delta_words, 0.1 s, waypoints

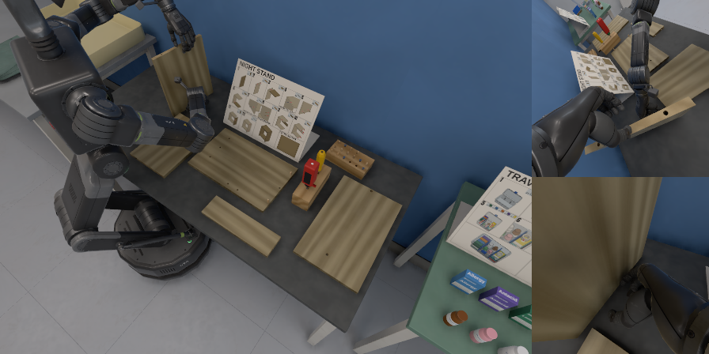R -359 1026 1127, -52 84 13, 43 13 90, 34, tips 15 14 124, 15 83 125, 6 43 74, -10 40 66, -22 39 60. L -355 734 1161, -12 99 9, -76 -15 63, 33, tips 18 -26 123, 21 -75 126, 4 -74 125, -12 -75 122, -28 -77 109. Base. Camera 1050, 0 83 56, 100 0 0

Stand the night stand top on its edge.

R right 3 up 4 near 1 tipaway 0 open 1t500500500i501501501m500500500r500500500l500500500 L right 14 down 3 near 11 tipaway 0 open 2t496502501i500500500m500500500r500500500l500500500 B500499500
